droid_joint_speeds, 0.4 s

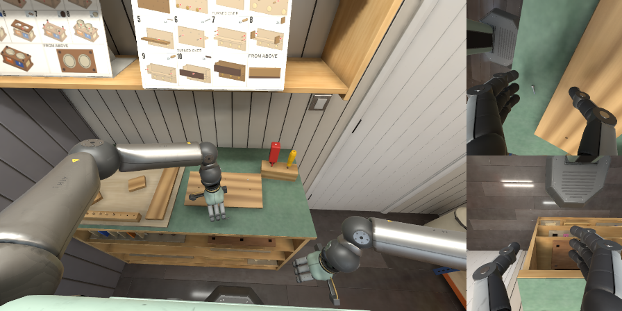R joints 51 66 -99 129 -61 -39 48, 257 -278 902, -1 0 -100, -9 100 0, 83, tips 0 -51 146, 23 50 147, 0 50 147, -23 50 147. L joints 74 23 -101 90 -73 -10 -9, 475 93 935, -7 -2 -100, 96 25 -7, 84, tips 0 51 145, 23 -50 147, 0 -50 147, -23 -50 147. Torso joints 915. Base. Head 2 47. Camera 135 3 1641, 68 3 -73, 4 -100 0

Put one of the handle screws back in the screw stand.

[0.00, 0.01, 0.00, 0.00, 0.02, 0.01, -0.02, 0.34, 0.000, 0.000, 0.000, 0.000, 0.000, 0.000, 0.000, 0.000, 0.000, 0.000, 0.000, 0.000, 0.00, -0.01, 0.00, 0.00, 0.00, 0.00, 0.01, 0.33, 0.000, 0.000, 0.000, 0.000, 0.000, 0.000, 0.000, 0.000, 0.000, 0.000, 0.000, 0.000, 0.000, -0.008, -0.159, 0.219, 0.00, 0.00]
